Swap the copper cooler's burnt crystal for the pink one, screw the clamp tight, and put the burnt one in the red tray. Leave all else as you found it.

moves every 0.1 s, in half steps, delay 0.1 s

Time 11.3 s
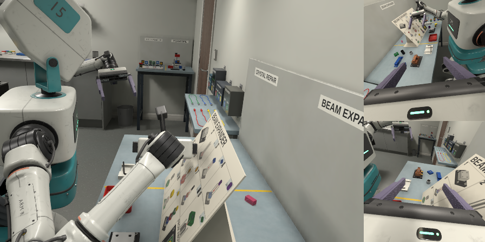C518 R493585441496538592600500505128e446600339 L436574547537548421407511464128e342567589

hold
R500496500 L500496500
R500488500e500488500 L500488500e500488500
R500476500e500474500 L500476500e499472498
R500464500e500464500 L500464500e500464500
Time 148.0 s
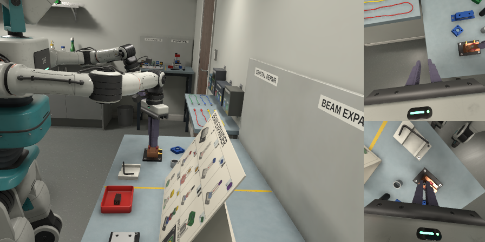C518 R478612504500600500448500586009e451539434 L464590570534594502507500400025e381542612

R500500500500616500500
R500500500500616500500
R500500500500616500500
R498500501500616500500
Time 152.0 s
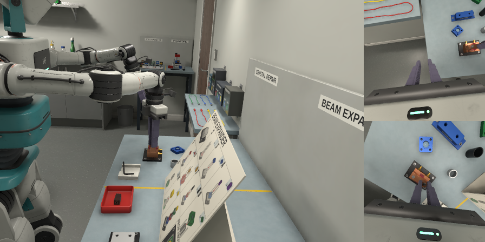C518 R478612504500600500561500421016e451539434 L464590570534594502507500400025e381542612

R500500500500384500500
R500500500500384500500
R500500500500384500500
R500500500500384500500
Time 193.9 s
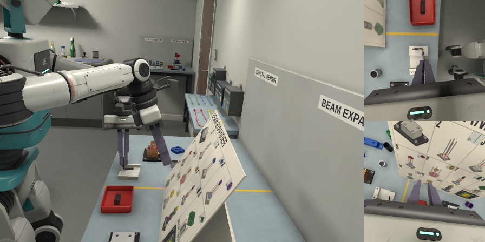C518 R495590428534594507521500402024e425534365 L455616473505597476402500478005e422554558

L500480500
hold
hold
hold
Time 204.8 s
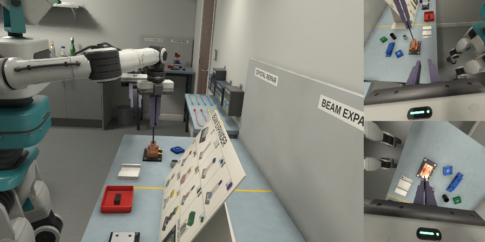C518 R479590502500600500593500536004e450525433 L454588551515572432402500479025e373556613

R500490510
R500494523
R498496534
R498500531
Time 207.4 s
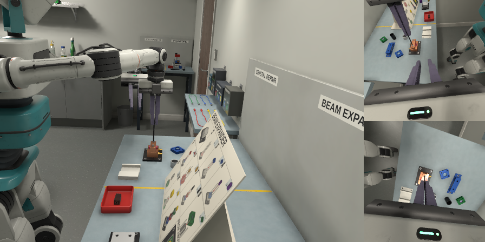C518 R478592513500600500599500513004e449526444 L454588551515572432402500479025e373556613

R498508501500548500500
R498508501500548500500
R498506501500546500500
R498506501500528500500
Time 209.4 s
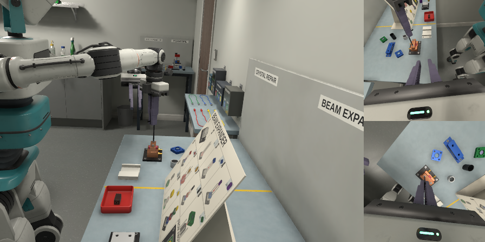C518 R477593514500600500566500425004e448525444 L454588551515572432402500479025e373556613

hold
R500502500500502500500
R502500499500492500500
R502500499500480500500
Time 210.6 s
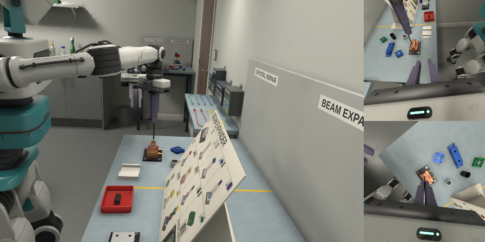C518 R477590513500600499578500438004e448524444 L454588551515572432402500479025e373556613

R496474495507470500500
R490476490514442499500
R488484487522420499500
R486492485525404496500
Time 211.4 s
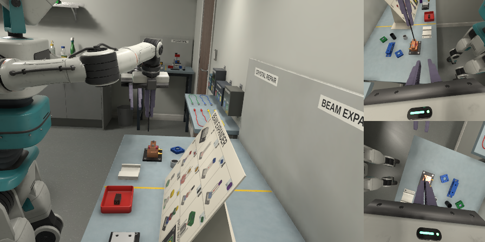C518 R473582509496597525595496532004e451526422 L454588551515572432402500479025e373556613

R485494484530402470500 L512494443480500497500
R485492484532404466500 L516490425475500494500
R484492482534406462500 L518488417472500493500
R484492482533412460500 L517488420471500494500e514532482
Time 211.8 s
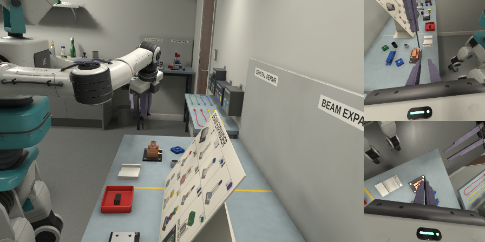C518 R469581505492590543544465583004e450535407 L457586539517561423402500479025e374561611

R488494487526430465500 L517490420471500494500e516530481
R491496492520452473500 L517490422472500493500e516534478
R495498496511474484500 L514492439478500494500e512532479
L509492458485500496500e508524484
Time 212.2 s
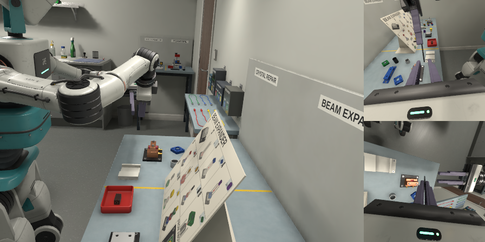C518 R466579502488582556487443581004e447542397 L460584521519542411402500479025e378568606

L503496480
L501500494
hold
hold
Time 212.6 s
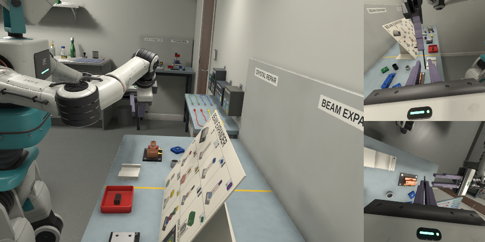C518 R466579502488582556482442580004e447542397 L462583515519536409402500479025e380571604

L502504493
L502506483
L504510472
L508514467
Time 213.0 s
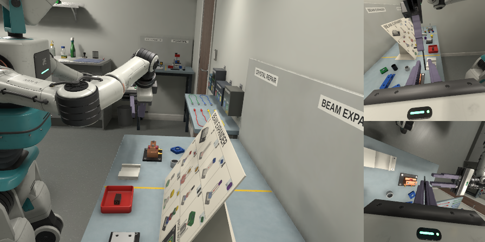C518 R466579502488582556482442580004e447542397 L462584512519536409402500479025e381571603

L508514467
L507512472
L504506482
L503504490500498500476
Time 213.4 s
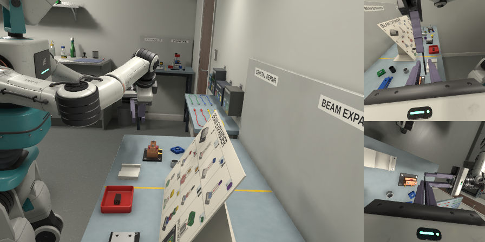C518 R466579502488582556482442580004e447542397 L464587506519536409402500479025e384574600

hold
hold
hold
R500500500500500500520
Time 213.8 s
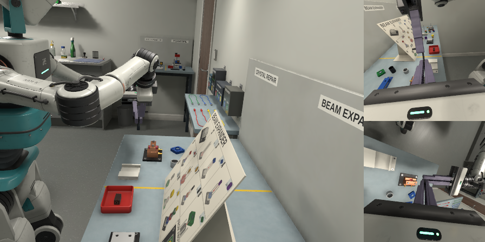C518 R466579502487582556482442580004e447542397 L464587505520536409402500479005e384574600

hold
L500500500
hold
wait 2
R500498497
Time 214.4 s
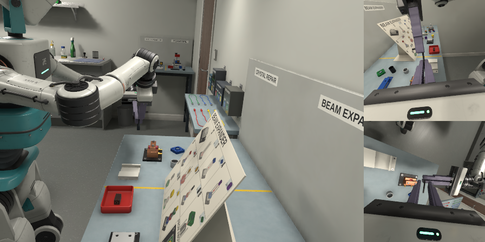C518 R466579502487582556482442580024e447542397 L464587505520536409402500478005e384574600

R503486490
R504472479498502501500
R508460464496510505500
R512456449493522510500 L499502498
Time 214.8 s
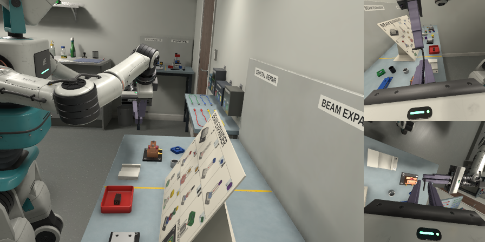C518 R467575499488582556484443581024e446541395 L464587505520536409402500478005e384574600

R515472434486548521500 L498508487510500503500
R516494425480574533500 L494518472521500504500
R518506421479590536500e474470455 L488528454535500506500
R518508421479598536500 L485536444546500511500
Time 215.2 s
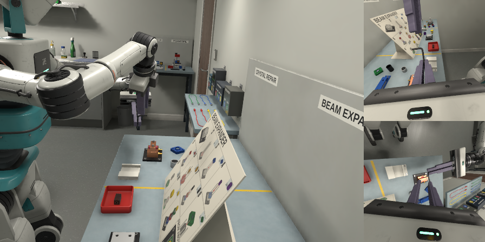C518 R471570484495587549531454583024e443535387 L463590501519546413402500478005e387572600

R519508418484600535500 L486538441550500510500
R519508418486602531500 L486540441550500510500
R519508418488602527500 L484538442550500510500
R519508418491604524500 L484536445550498510500
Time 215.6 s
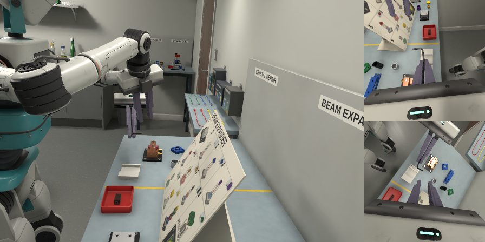C518 R475572466507593537590478538024e436531378 L459599487513576437402500479005e403562591

R519508418496606521500e469488466 L484536445548498511500
R519506418498606517500e469486468 L483536448547500510500
R519506418500606513500 L487538460538500507500
R517506420502606509500 L492544473525498504500
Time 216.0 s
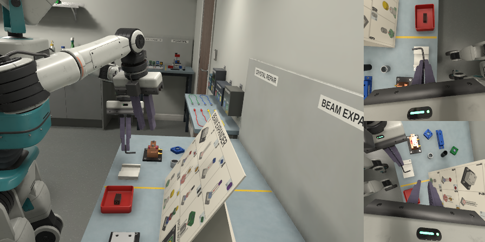C518 R479574447518596523592493461024e430528370 L456607475507595469402500479005e420551568

R518506421506606505500 L496540488511500502500
R518506424508602501500 L498532497
R515504436507582500500 L499516498498500501500
R509502456504558499500 L500504500
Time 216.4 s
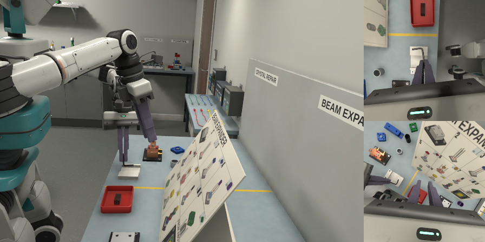C518 R483575430528595510538498407024e423529364 L455615473505597477402500478005e423552558

R506500478502532499500
R501500494 L500500500
R500500500500500500500
hold
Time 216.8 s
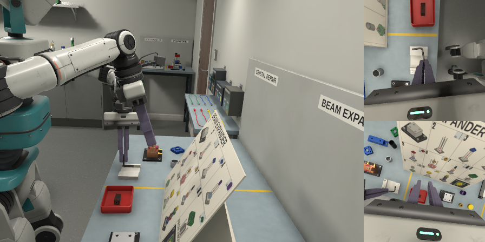C518 R484575426530595505518500402024e421530363 L455615473505597476402500478005e423552558

L500502500
L500510500
L500520500
L500528500
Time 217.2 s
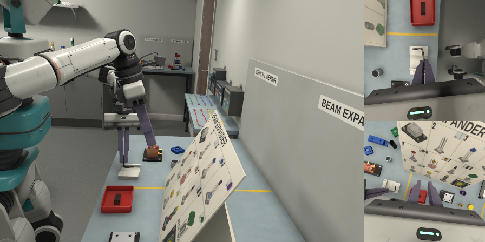C518 R484575426530595506519500402024e421530363 L455617473505597476402500478005e422553558

L499530498
L500522500
L500512500
L500506500
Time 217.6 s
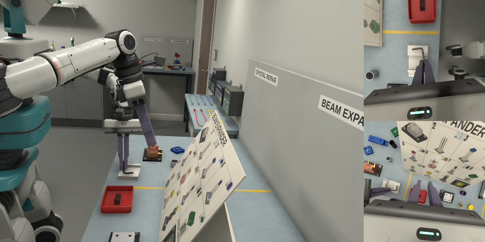C518 R484575426530595506519500402024e421530363 L455622473505597476402500478005e422556558

hold
hold
hold
L500500500500500500520
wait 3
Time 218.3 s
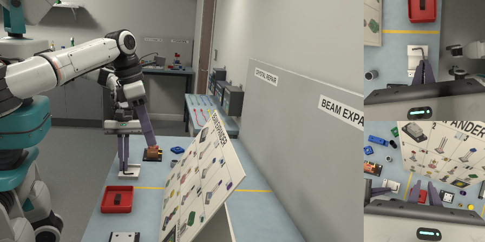C518 R484575426530595506519500402024e421530363 L455623473505597476402500478005e422556558

hold
hold
L500494500
L500486500
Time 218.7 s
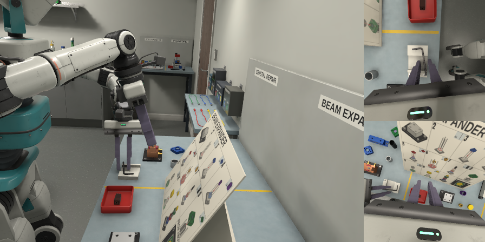C518 R484575426530595506519500402024e421530363 L455623473505597476402500478025e422556558

L500468500
L500446503
L501428514499492498500
L501420532496480498500
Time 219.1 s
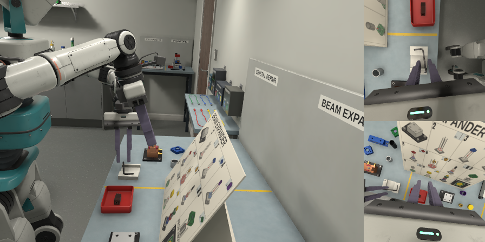C518 R484575426530595506519500402024e421530363 L455614473506597476403500477025e422552558

L502418549492470496500
L501420562489462496500
L500432560490464497500
L500450547492472499500
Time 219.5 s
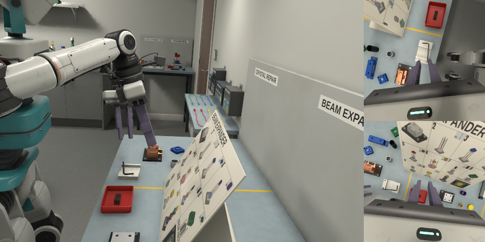C518 R484575426530595506519500402024e421530363 L455596485515595472411501454025e420545571

L502470529494482499500
L501488512
hold
hold
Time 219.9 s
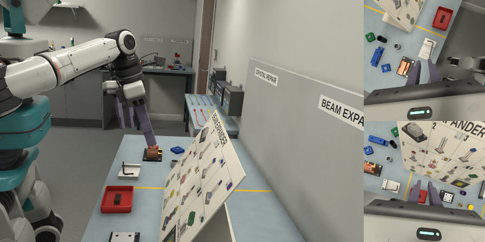C518 R484575426530595506519500402024e421530363 L455590490519594471417500445025e416543579

hold
hold
hold
hold
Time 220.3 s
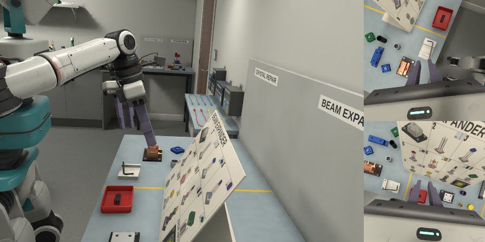C518 R484575426530595506519500402024e421530363 L455590490519594471417500445025e417543578

hold
hold
hold
hold
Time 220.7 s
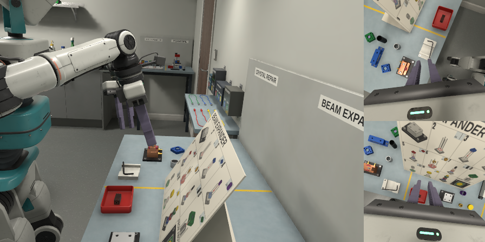C518 R484575426530595506519500402024e421530363 L455590490519594471417500445025e417543578

done
